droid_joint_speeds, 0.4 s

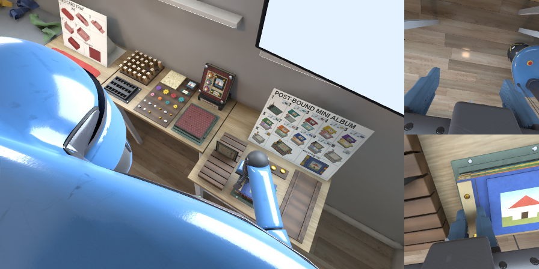R joints -35 4 85 0 -90 34, 388 4 72, -1 0 -100, 1 -100 0, 17. L joints 70 27 76 0 -103 -70, 258 698 200, 0 0 -100, 0 -100 0, 94. Torso joints 831. Base. Camera 85 35 938, 40 25 -88, 54 -84 0

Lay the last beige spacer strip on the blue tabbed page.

[0.00, 0.01, -0.05, 0.00, 0.05, 0.00, 1.00, 0.00, 0.00, 0.00, 0.00, 0.00, 0.00, 0.00, 0.000, 0.000, 0.000, 0.000]
